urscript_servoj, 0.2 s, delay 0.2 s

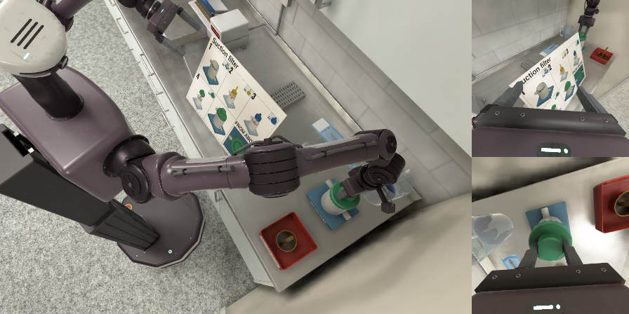R joints -41 134 -4 60 -55 53 32, 473 -631 139, 0 0 -100, -88 47 0, 49. L joints 75 58 -42 121 -65 14 -90, 473 56 312, 32 -78 -54, -93 -35 -4, 110. Torso joints 733. Base. Camera 39 -499 900, 34 25 -91, 66 -75 4
servoj([-0.7191, 2.3349, -0.0725, 1.0465, -0.9574, 0.9220, 0.5540]) # right
rq_move(142) # right
servoj([1.3010, 1.0081, -0.7363, 2.1179, -1.1408, 0.2452, -1.5771]) # left
rq_move(0) # left
set_torso([0.733])
set_base([0.000, 0.000, 0.0000])

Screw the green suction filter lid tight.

servoj([-0.8059, 2.2681, 0.1458, 0.9302, -1.1988, 0.8263, 1.2620]) # right
rq_move(164) # right
set_base([0.000, 0.000, -0.0002])
